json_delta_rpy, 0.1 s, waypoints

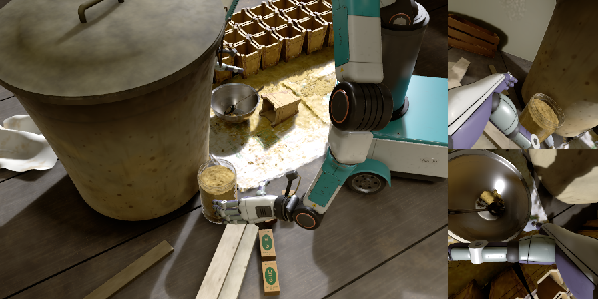R 568 -186 112, -14 -65 -74, 46 62 -63, 93, tips 103 -15 77, 27 140 92, 4 150 97, -18 141 93, -39 119 82. L 358 421 202, 56 -71 -43, -79 -62 0, 93, tips 15 32 109, 21 -125 104, 4 -126 109, -13 -126 105, -30 -120 82. Camera 182 1193 1204, 18 -67 -72, -98 -22 -4

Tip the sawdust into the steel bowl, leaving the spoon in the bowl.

{"right": {"position": {"x": -0.2, "y": 0.2, "z": -12.1}, "rotation": {"roll": 0.1, "pitch": -0.2, "yaw": 0.1}, "thumb": {"thumb_x": -1.1, "thumb_y": -2.4, "thumb_z": -1.4}, "index": {"index_x": 0.1, "index_y": -0.3, "index_z": 0.1}, "middle": {"middle_x": -0.3, "middle_y": -0.3, "middle_z": 0.5}, "ring": {"ring_x": -0.1, "ring_y": 0.1, "ring_z": 0.1}, "little": {"little_x": -0.5, "little_y": -0.2, "little_z": 0.3}}, "left": {"position": {"x": -0.8, "y": 0.3, "z": -0.3}, "rotation": {"roll": 0.0, "pitch": -0.3, "yaw": 0.0}, "thumb": {"thumb_x": 0.1, "thumb_y": 0.1, "thumb_z": 0.0}, "index": {"index_x": 0.0, "index_y": -0.3, "index_z": -0.4}, "middle": {"middle_x": 0.1, "middle_y": 0.3, "middle_z": 0.2}, "ring": {"ring_x": 0.1, "ring_y": 0.2, "ring_z": 0.1}, "little": {"little_x": 0.3, "little_y": -0.3, "little_z": -0.1}}}
